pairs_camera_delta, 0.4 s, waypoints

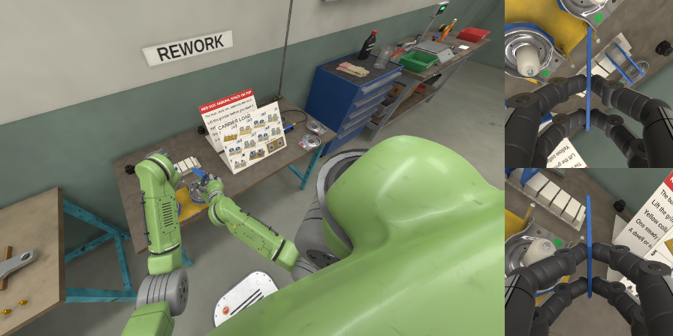R -201 56 776, -42 -35 84, 52 -85 -9, 0, tips 18 -6 146, 18 8 146, -18 7 146, -18 -7 146. L -335 48 700, -31 16 94, -92 -31 -25, 0, tips 18 6 146, 18 -8 146, -18 -7 146, -18 7 146. Base. Camera 857, 0 -60 -80

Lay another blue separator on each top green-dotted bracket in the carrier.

R: position x=-20 y=+22 z=+21 rotation rx=+22.2 ry=+4.3 rz=-20.2 thumb thumb_x=+0 thumb_y=+18 thumb_z=-10 index index_x=+0 index_y=-26 index_z=-15 middle middle_x=+0 middle_y=-24 middle_z=-13 ring ring_x=+0 ring_y=+24 ring_z=-13 | L: position x=-20 y=+36 z=-2 rotation rx=+8.1 ry=-6.9 rz=+18.6 thumb thumb_x=+0 thumb_y=-16 thumb_z=-9 index index_x=+0 index_y=+25 index_z=-14 middle middle_x=+0 middle_y=+24 middle_z=-14 ring ring_x=+0 ring_y=-24 ring_z=-14 | base forward=+0 left=+0 turn_left=+0.0
